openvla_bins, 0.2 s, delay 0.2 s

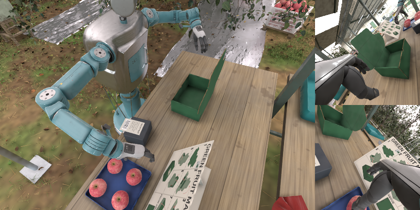R -80 224 692, 6 61 79, 100 -4 -5, 93, tips 15 -7 124, 21 101 126, 5 101 125. L 268 -350 1038, 17 83 53, -30 -47 83, 59, tips 15 -10 124, 22 -84 125, 4 -84 125. Base. Camera 810, -6 -62 -78

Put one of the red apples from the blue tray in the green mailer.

127 131 127 128 128 128 248 128 128 128 128 128 128 128 128 128 128 128 128 128 128 128 158 128 128 128 128 128 128 128 128 128 128 128 128
